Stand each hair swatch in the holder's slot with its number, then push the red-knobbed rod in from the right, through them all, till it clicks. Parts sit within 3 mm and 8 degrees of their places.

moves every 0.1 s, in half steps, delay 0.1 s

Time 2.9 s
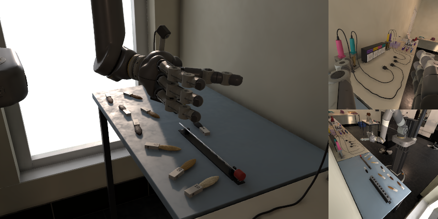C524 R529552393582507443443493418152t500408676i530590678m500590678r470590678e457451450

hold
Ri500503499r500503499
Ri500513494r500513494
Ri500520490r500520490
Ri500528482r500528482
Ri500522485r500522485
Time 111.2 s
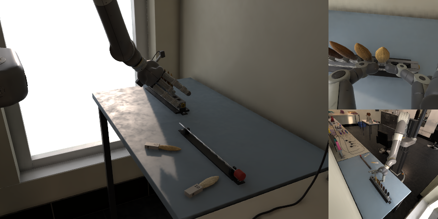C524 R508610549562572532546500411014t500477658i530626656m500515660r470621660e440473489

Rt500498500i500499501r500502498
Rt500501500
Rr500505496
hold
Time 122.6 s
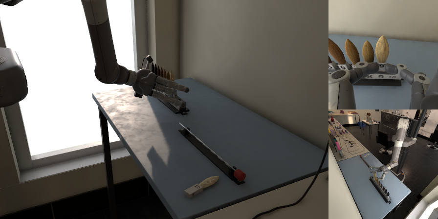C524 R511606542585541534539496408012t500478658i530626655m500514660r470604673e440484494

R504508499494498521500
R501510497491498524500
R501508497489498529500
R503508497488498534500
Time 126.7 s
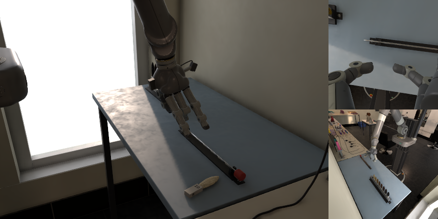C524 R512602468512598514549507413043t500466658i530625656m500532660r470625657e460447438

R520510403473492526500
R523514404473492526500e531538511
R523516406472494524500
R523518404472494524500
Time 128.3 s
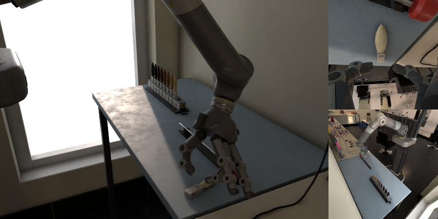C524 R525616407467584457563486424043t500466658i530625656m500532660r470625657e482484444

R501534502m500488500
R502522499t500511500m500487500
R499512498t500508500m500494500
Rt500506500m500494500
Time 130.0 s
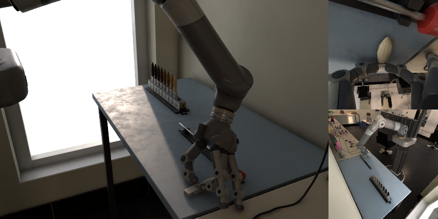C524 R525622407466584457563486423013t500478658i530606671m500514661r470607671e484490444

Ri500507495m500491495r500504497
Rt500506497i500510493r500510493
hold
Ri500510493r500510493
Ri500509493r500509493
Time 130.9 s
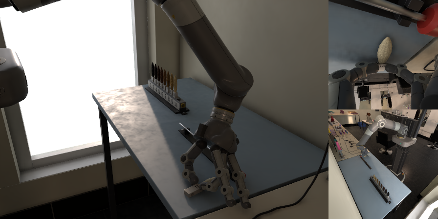C524 R525622407466584457563486423012t500478658i530622659m500514661r470622659e484490444

hold
R500490500
R499478503501500497500
R492470513507498489500
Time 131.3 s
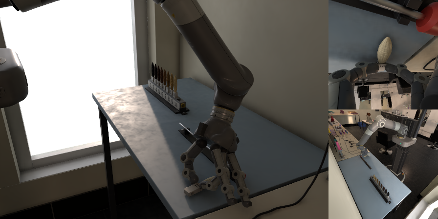C524 R525621407466584457563486423012t500478658i530623658m500514661r470623658e484489444

R484466527516498478500
R478462543520500472500e459400484
R476460554520500472500
R477460565520498472500
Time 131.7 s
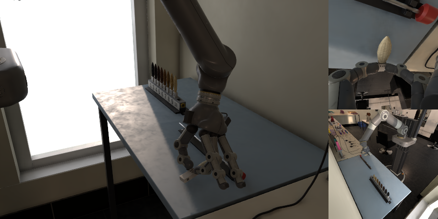C524 R521614415482593468561485422012t500478658i530623658m500514661r470623658e477472443

R480462572522498472500
R482466578522500472500
R482468580523500473500
R486472585523500473500
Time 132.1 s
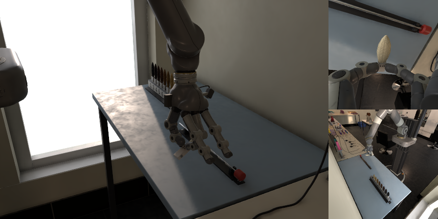C524 R517606432503599483558484420012t500478658i530623658m500514661r470623658e465455442

R489476586520500472500
R491480587520500472500
R492482591522500472500
R495484592522500470500
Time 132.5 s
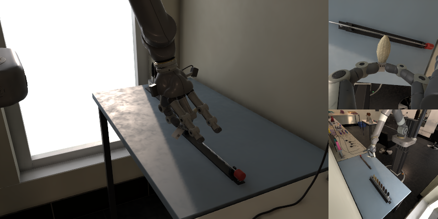C524 R515600452525597499555485418012t500478658i530623658m500514661r470623658e455446444

R495488592520500470500
R496490594520500470500
R498492596520500470500
R498492596520500470500e478520562
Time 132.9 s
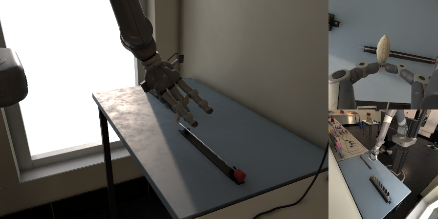C524 R514597473546588513552486416012t500478658i530623658m500514661r470623658e448444452

R499494597519500468500
R498496602519502468500
R498498602519502468500
R499498599518502466500
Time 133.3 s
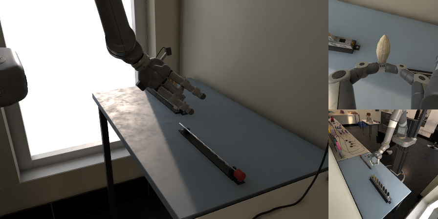C524 R514595496564573525548487413012t500478658i530623658m500514661r470623658e443450467

R497500598516502465500
R496502596516502465500
R496502594514504466500
R497504585514504466500
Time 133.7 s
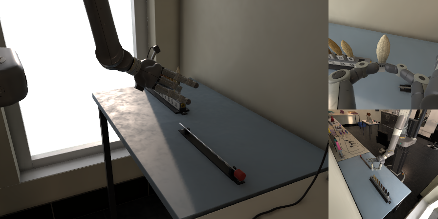C524 R514595517580551531543487411012t500478658i530623658m500514661r470623658e437462483

R496506575514502466500
R499512559510502473500e468578555
R501516542506502481500e475564540
R501510523504500488500
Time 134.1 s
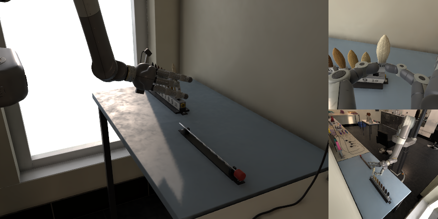C524 R514596532589530533538486409012t500478658i530623658m500514661r470623658e430478497

hold
hold
hold
hold
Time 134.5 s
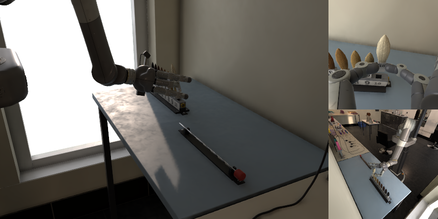C524 R514596534590527533538486409012t500478658i530623658m500514661r470623658e428482499

R500522500501502496500
R500542500501502491500
R498540501502502493500
R500526500
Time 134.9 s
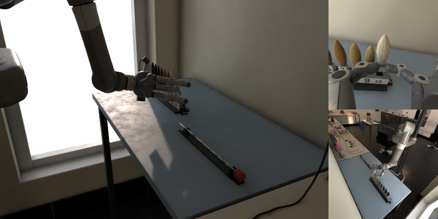C524 R513602534592523533536485408012t500478658i530623658m500514661r470623658e428489502

R499514498
R499510498
R498506501
R496502501
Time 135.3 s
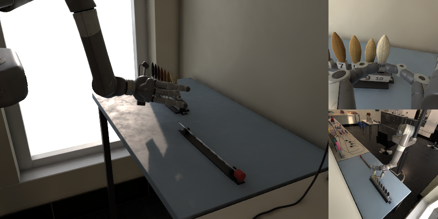C524 R513605534592522532536485408012t500478658i530623658m500514661r470623658e428494503

R496500501499500504500
R498500501501500510500
R504498501503500520500
R511498501502500531500
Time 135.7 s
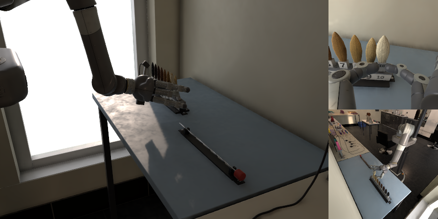C524 R513606534591527532537487408012t500478658i530623658m500514661r470623658e429492502

R513498500501500534500
R510500499500498532500
R508504499498498526500
R506506498494496521500
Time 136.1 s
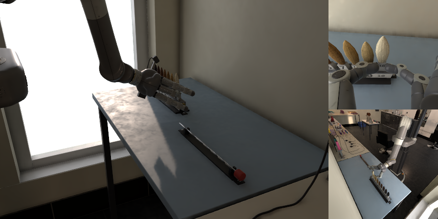C524 R515606535582547533539497408012t500478658i530623658m500514661r470623658e436480495

R501508497493494523500
R501510497491492528500
R504508499489492531500
R501508497491492530500
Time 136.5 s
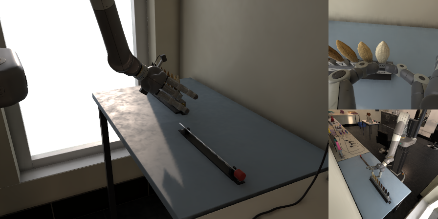C524 R515609534570563532543498410012t500478658i530623658m500514661r470623658e441473489

R499504498494494519500
hold
hold
hold
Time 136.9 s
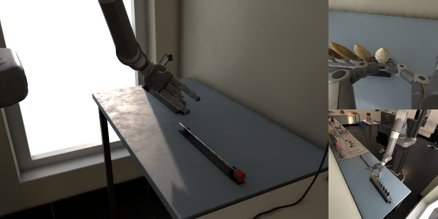C524 R515610534562572532546500411012t500478658i530623658m500514661r470623658e444470484

R497502499t500503499i500501499m500495498r500502498
Rt500501500i500501500m500499500r500501500
Rt500498500m500502500
R500502500t500497500i500499501m500503500
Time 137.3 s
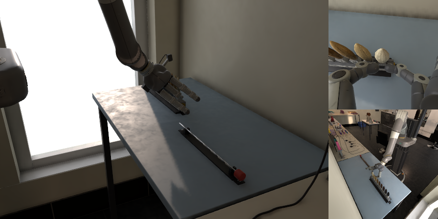C524 R515610534562572532546500411012t500478658i530625657m500514661r470623659e444470484

Rt500495500m500505500r500501499
Rt500497500i500501499m500507500r500502498
Rt500500499i500503497
hold
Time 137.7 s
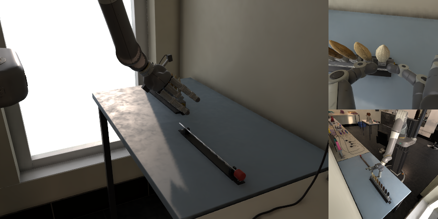C524 R515610534562572532546500411022t500474658i530622660m500519661r470621660e444470484

Rt500501500r500504496
Ri500504496
R495498497t500491501m500509499
R490498495t500489501m500512499r500505496
R480494492r500503497
